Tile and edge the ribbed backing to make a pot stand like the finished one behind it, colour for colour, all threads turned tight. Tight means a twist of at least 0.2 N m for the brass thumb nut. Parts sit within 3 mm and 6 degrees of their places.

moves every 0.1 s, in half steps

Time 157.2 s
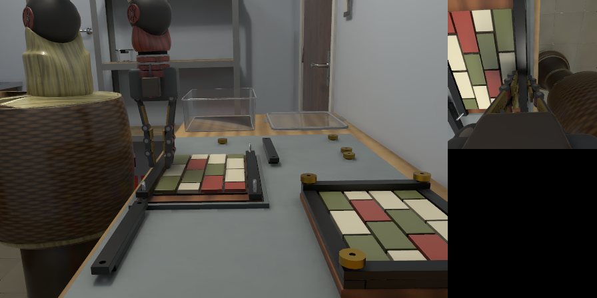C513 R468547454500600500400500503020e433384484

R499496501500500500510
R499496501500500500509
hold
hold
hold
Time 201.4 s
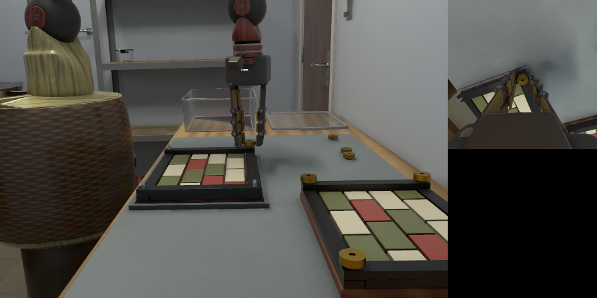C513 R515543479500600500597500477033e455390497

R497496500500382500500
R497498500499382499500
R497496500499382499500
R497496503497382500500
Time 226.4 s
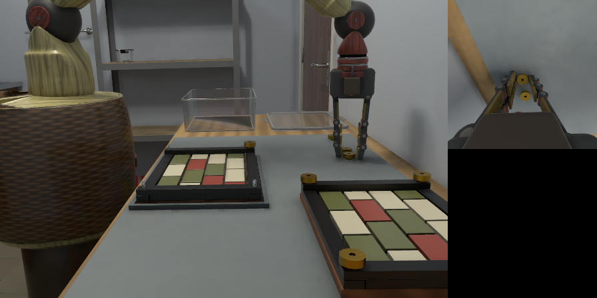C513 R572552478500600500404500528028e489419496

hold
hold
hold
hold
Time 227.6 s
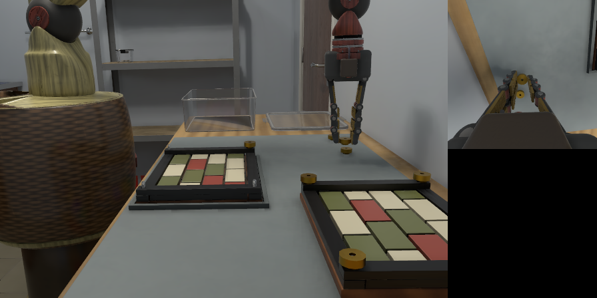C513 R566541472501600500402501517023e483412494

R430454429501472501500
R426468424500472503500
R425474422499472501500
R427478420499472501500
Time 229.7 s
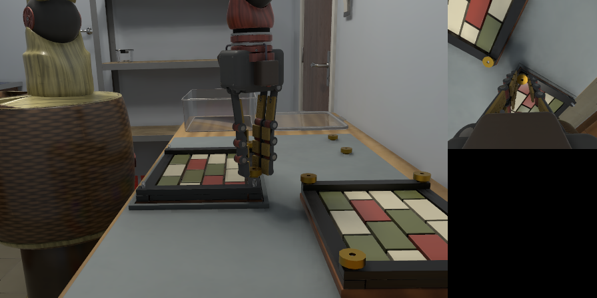C513 R513540413500600500415500448023e454400464

hold
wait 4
R497500500
R497504500
R497506500
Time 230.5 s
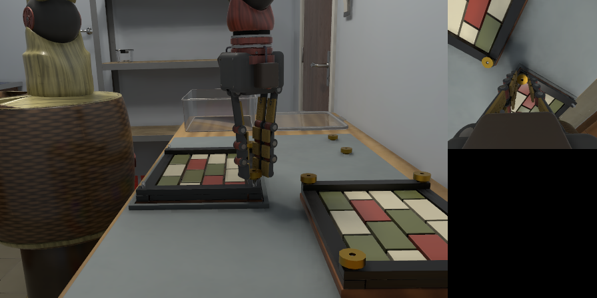C513 R513541413500600500415500448023e455400464

R499506501
R499502501499498499500
hold
hold
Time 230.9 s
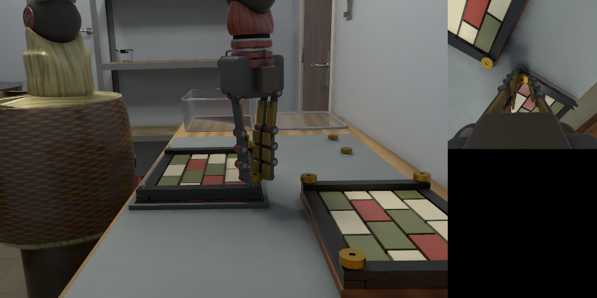C513 R513542413500600500415500447023e455401464

hold
R496500502
R497502500
R499504501
R499502501
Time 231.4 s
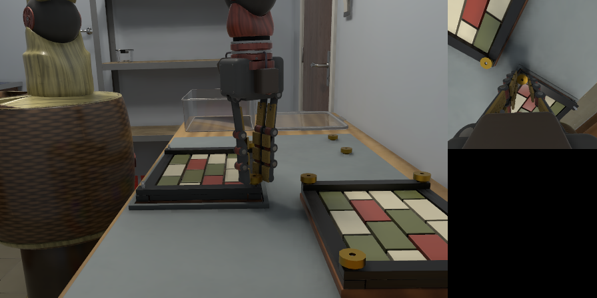C513 R513543413500600500415500447024e455402464

hold
R499500501500508500500
R499500501500542500500
R499500501500580500500
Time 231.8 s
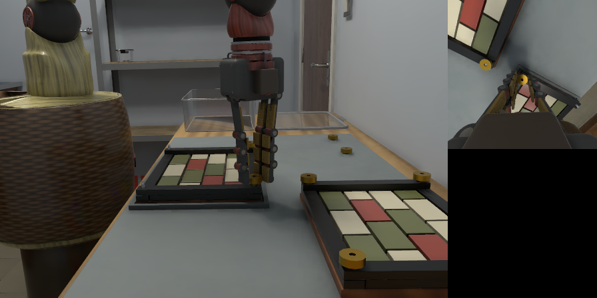C513 R513543413500600500410500456023e456402464

R499500501501602499500
R499500501501608499500
R499500501501608499500
R499500501501608499500
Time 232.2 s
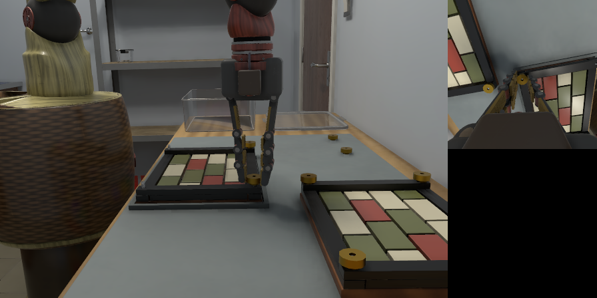C513 R513543413500600500404500527023e456402463

R499500501501608499500
R497498500501610499500
R497498500499610499500
R497498500499608499500
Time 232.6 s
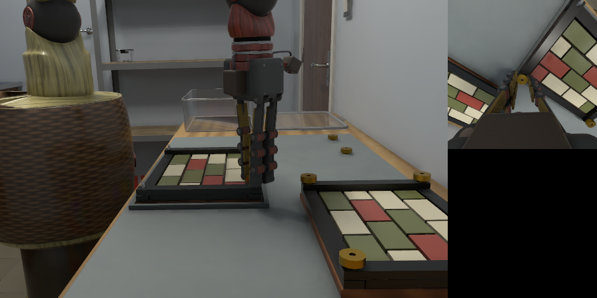C513 R513543413500600500449500586023e456402463

R497498500500608500500
R497498500501608499500
R497498500500608497500
R497498500500600500510
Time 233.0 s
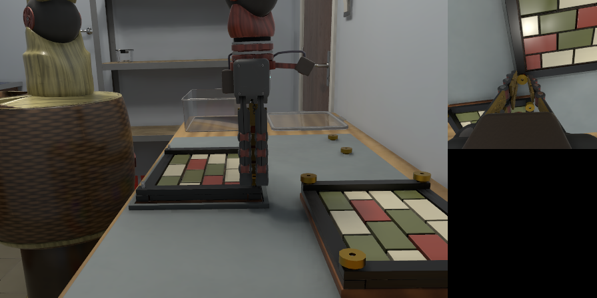C513 R513543413500600500513500599023e455402463

R496498502500564500509
R496498502500526500500
hold
hold
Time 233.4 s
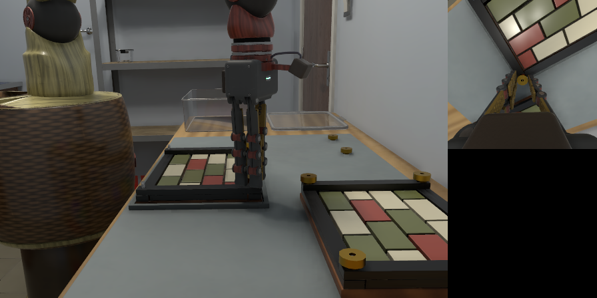C513 R513544413500600500549500587031e456402463

R499496501
hold
hold
R499496501500454500500
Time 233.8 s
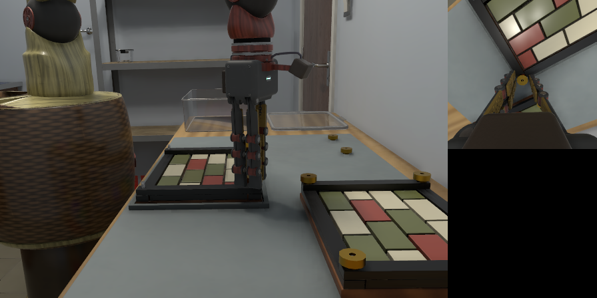C513 R513544413500600500547500588033e456402463

R499496501500408500500
R499496501499384499500
R497496503499382499500
R496496502499382501500
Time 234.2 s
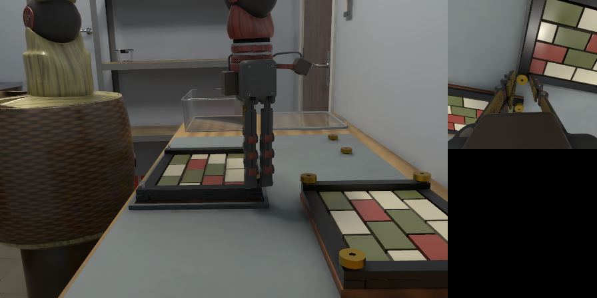C513 R513544413500600500479500598033e455402464

R497496500499382501500
R499496501500382500500
R499496501500382500500
R497496500500384500500
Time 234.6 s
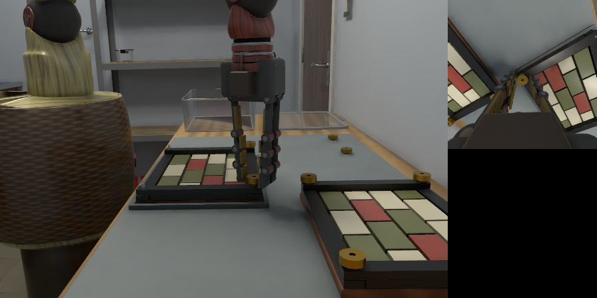C513 R513544413500600500409500541033e456402464

R497496500500384500500
R496496502500382500500
R497496503497382500500
R497496503497382500500
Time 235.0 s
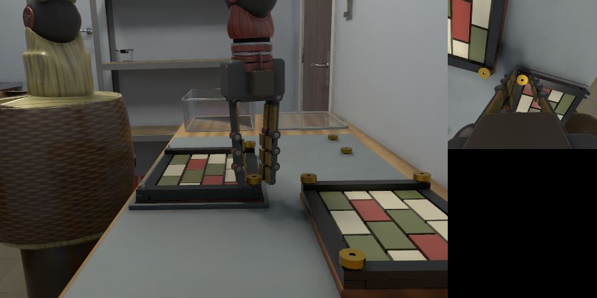C513 R513544413500600500408500461033e455402464

R499496501500382500500
R499496499500382500500
R497498500499382501500
R496496502499382501500
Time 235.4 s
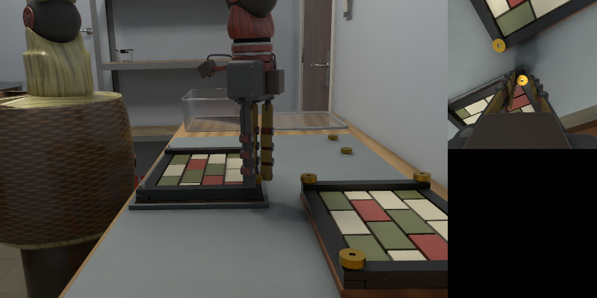C513 R513544412500600500457500410033e455402463

R497496503500382500500
R499496501500382500500
R499496501499382499500
R499496501499382499500
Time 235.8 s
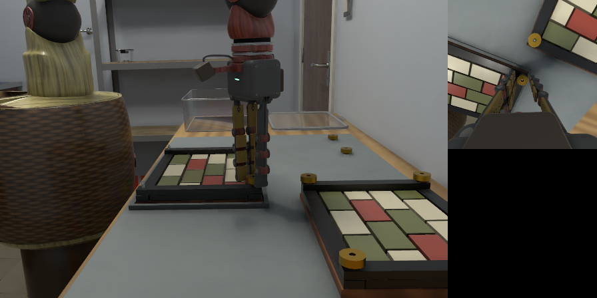C513 R513544413500600500539500408033e455402463

R497496500499384501500
R496496502499384501500
R499496501500382500500
R497496503500382500500
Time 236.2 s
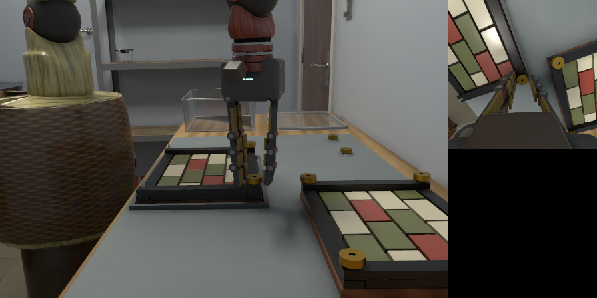C513 R513544413500600500597500476033e456402463

R499496501499382499500
R497496503499382499500
R497496500500390500500
R497496500499428501500
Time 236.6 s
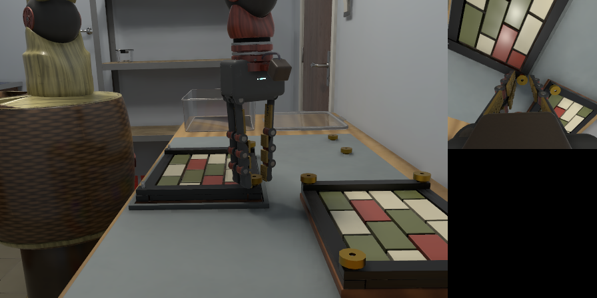C513 R513543413500600500586500552033e455402463

hold
R497496503
R497496503500500500480
hold
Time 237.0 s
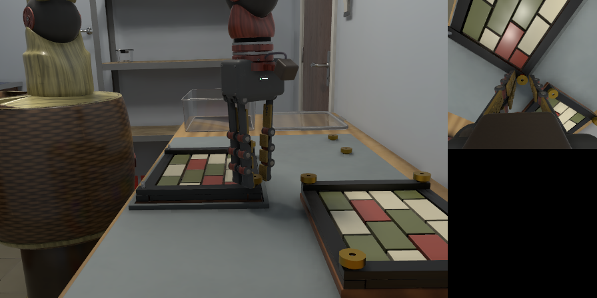C513 R513543413500600500583500556033e456402464

hold
hold
hold
hold
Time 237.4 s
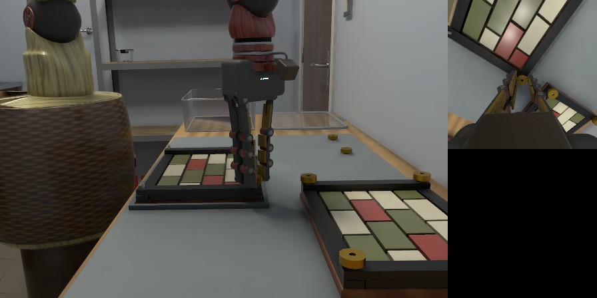C513 R513544413499600500583500556024e456402464

hold
hold
R496496502501508499500
R496496502501546499500
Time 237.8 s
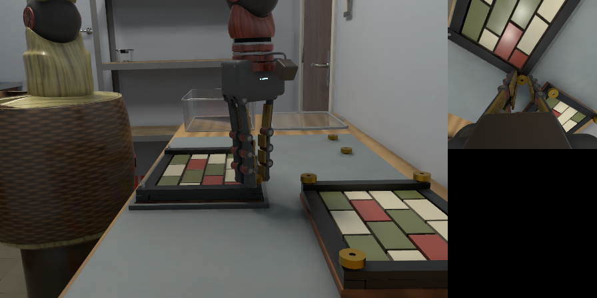C513 R513544413500600500585500552024e456402464

R496496502500588500500
R496496502500612500500
R496496502501618499500
R496496502501618499500
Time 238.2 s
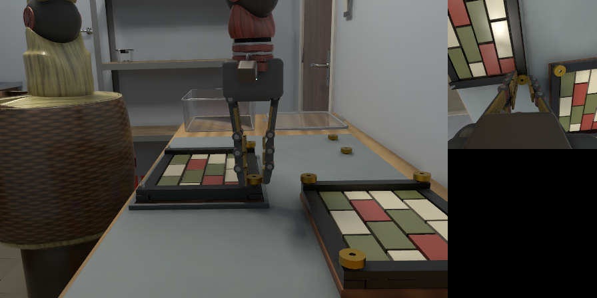C513 R513544413500600500597500477024e455402464

R496496502501618499500
R497496503500618500500
R497496503500618500500
R497496503501618499500
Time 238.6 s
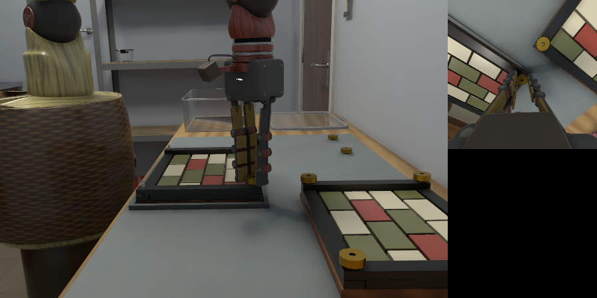C513 R513544412500600500549500413024e456402464

R497496503501618499500
R497496503500618500500
R497496503500618500500
R497496503501618499500
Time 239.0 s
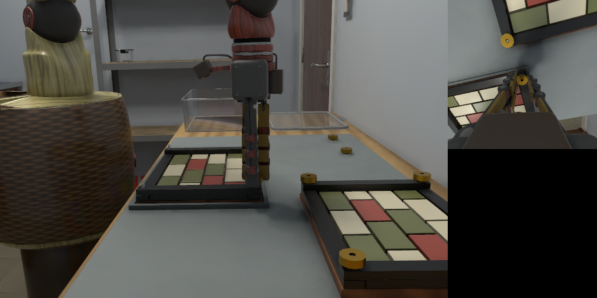C513 R513544412500600500469500405024e456402464

R497496503501618499500
R497496503501618499500
R500496503501618499500
R500496503501618499500
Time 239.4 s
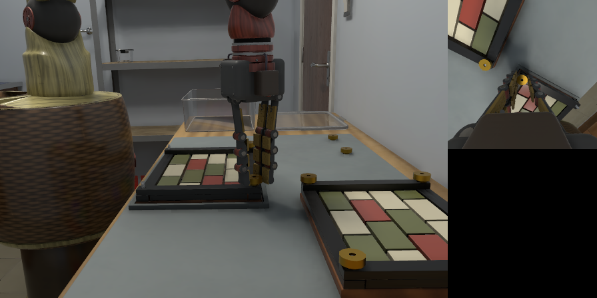C513 R513544413499600500409499459024e456402464

R500496503500618497500
R499496501500618497500
R499496501500618497500
R499496501500618497500
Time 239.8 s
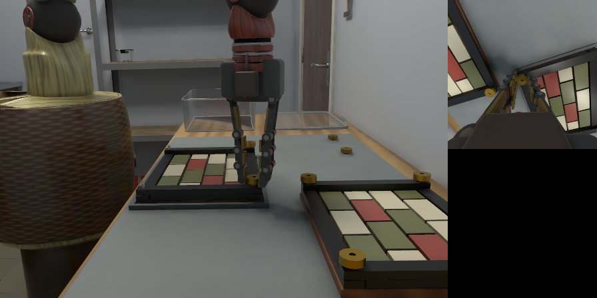C513 R513544413499600500405499530024e456402464

R499496501500618497500
R499496501500618497500
R499496501500618497500
R499496501500618497500
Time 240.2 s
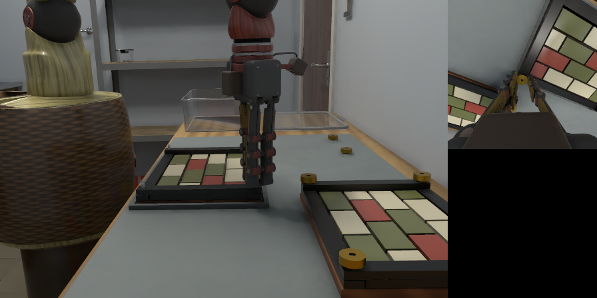C513 R513544413500600500468499595024e456402464

R499494501499618499500
R499494501499618499500
R497494500500610500510
R497494500500572500509
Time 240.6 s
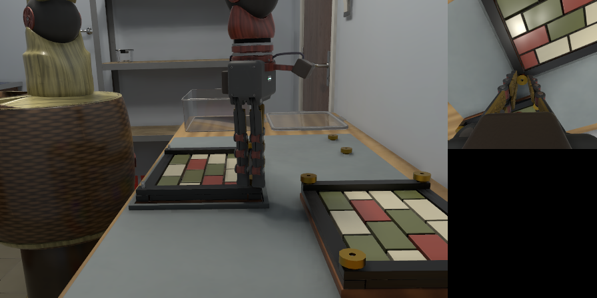C513 R513544413500600500544500590024e455402464

hold
R497494500499504499500
Re510498490
hold
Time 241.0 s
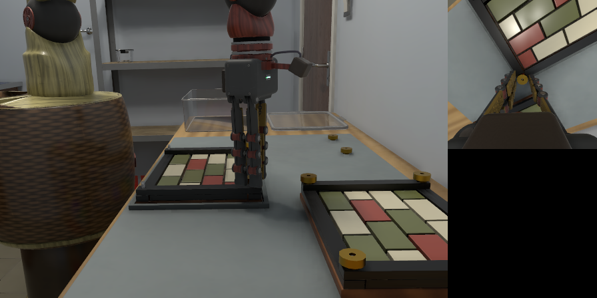C513 R513543413500600500549500587033e455402464

hold
hold
hold
hold
R497496503500454500500
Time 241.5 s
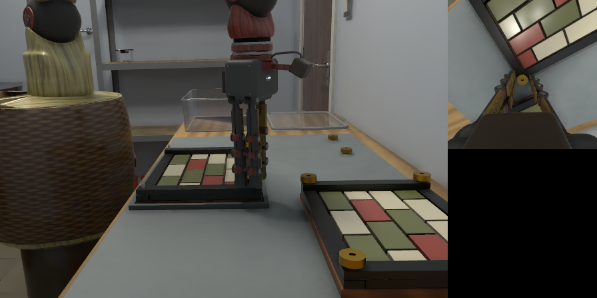C513 R513543413500600500549500587033e456402463

R497496503500408500500
R499496501500384500500
R497496500500382500500
R497498500499382501500
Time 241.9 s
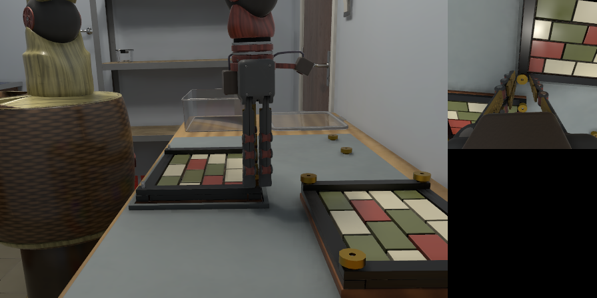C513 R513543413500600500479500598033e456402463

R497498500497382500500
R497496503500382500500
R497496503500382500500
R499496501500382500500
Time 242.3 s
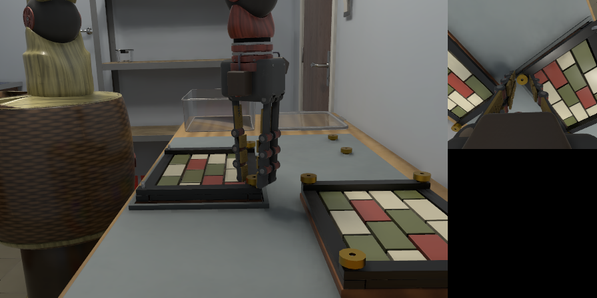C513 R513544413500600500414500550033e456402463

R497496500500382500500
R497496500500384500500
R497496500499384501500
R497496503497382500500
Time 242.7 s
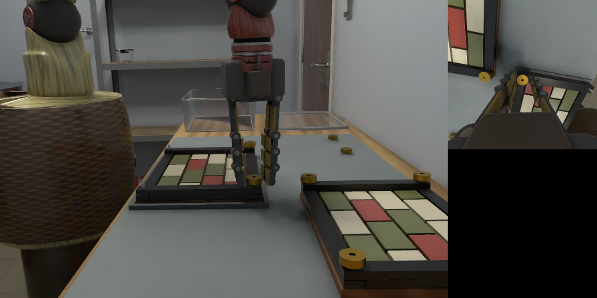C513 R513544413500600500404500471033e456402463

R497496503499382499500
R497496503500382500500
R497496500499382501500
R499496501499382501500
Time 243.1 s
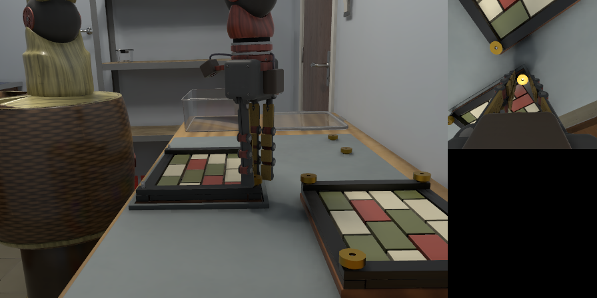C513 R513544413500600500458500409033e456402463

R499496501500382500500
R499496501500382500500
R497496500500382500500
R497496500499382501500
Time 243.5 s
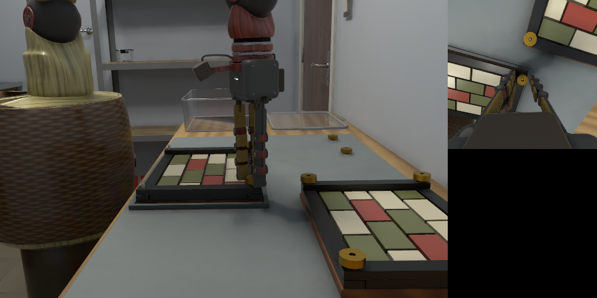C513 R513544413500600500539500408033e456402463

R497496500499382499500
R497498503499382499500
R497498503500384500500
R499496501499384501500
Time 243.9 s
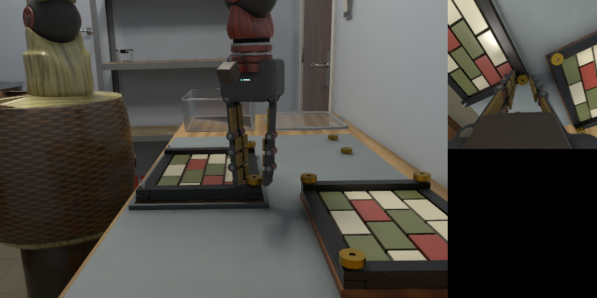C513 R513544413500600500590500457033e456402463

R499496501497382500500
R497496503499382499500
R496496502500390500500
R497494500500428500500
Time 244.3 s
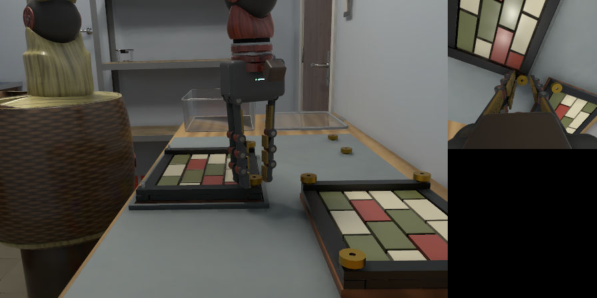C513 R513544413500600500589500545033e456402463

hold
R499496501
R499496501500500500480
hold
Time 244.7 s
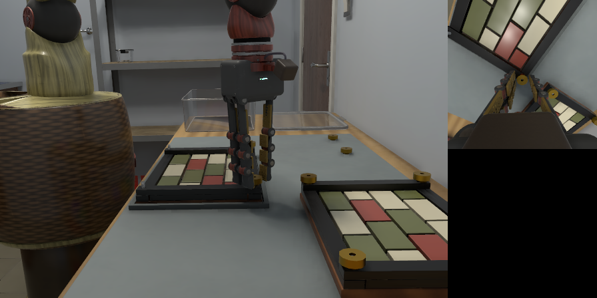C513 R513544413500600500583500556033e456402463

hold
hold
hold
hold
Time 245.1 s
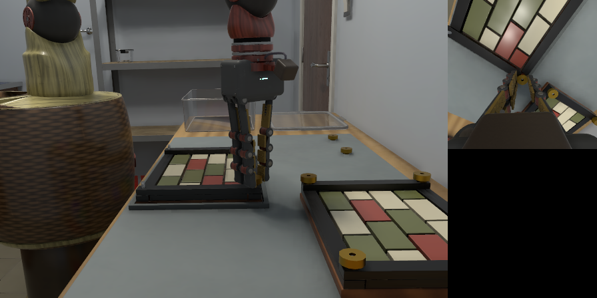C513 R513544413500600500583500556024e456402463

hold
hold
R497496503500508500500
R497496503500546500500
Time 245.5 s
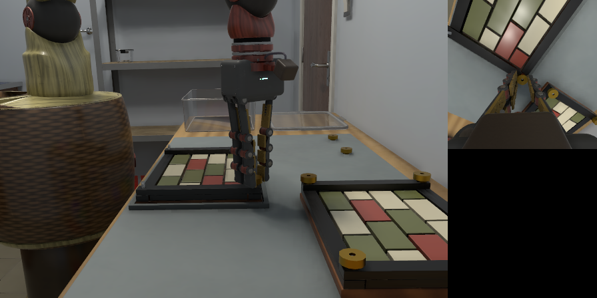C513 R513544413500600500584500555024e456402463

R497496503500588500500
R497496503501614499500
R499496501501618499500
R499496501501618499500
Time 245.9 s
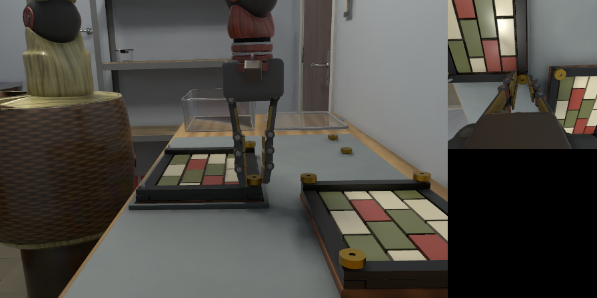C513 R513544413500600500599500488024e456402464

R499496501501618499500
R499496501501620499500
R499496501501618499500
R499496501501618499500
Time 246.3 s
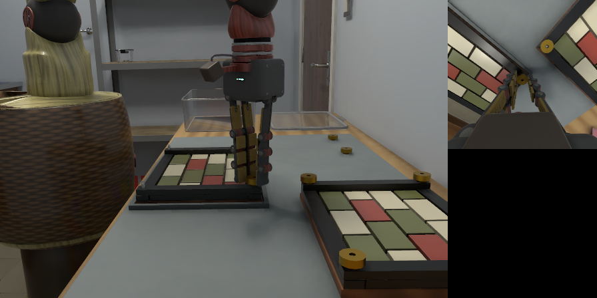C513 R513544413500600500558500418024e456402463

R499496501501618499500
R499496501500618497500
R499496501500618497500
R499496501500618497500
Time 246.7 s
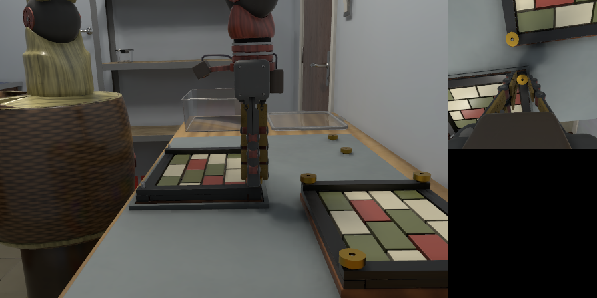C513 R513544413500600500479500402024e456402464

R499496501501618499500
R499496501501618499500
R499496501501618499500
R499496501500618497500
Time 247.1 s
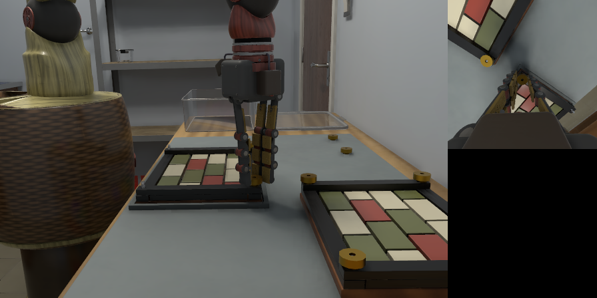C513 R513544413499600500419499441024e456402464

R499496501500618497500
R499496501500618497500
R497496500500618497500
R497496500500618497500
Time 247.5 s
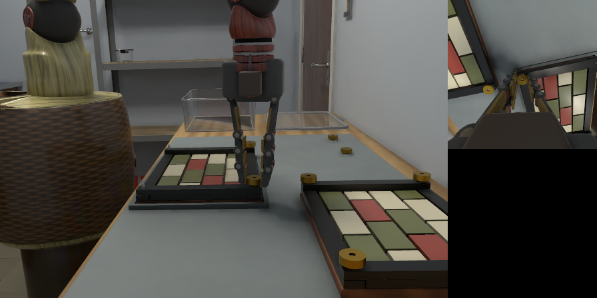C513 R513544413499600500402499520024e456402463

R497496500500618497500
R499496501500618497500
R499496501500618497500
R499496501499618499500
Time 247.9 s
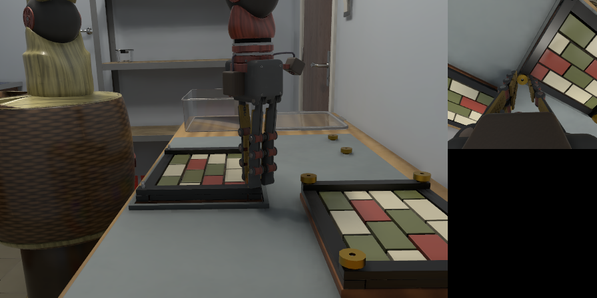C513 R513544413500600500458499591024e456402463

R497496503499618499500
R497496503499616499500
R497494503500610500510
R497494503500572500509
